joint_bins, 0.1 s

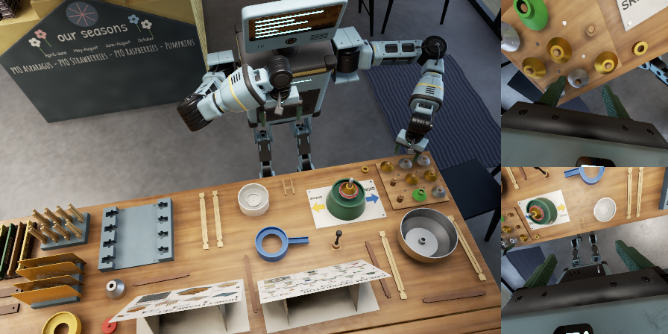R joints 131 22 -67 100 -61 115 -91, 357 -78 495, 0 0 -100, 0 -100 0, 110. L joints 114 88 -118 118 80 -72 -13, 338 458 104, 0 0 -100, -70 -71 0, 68. Torso joints 475. Base. Camera 1189 -226 1469, -56 2 -83, 15 98 -8

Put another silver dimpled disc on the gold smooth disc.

128 128 128 128 128 128 128 255 124 128 126 125 127 133 126 159 128 128 128 128
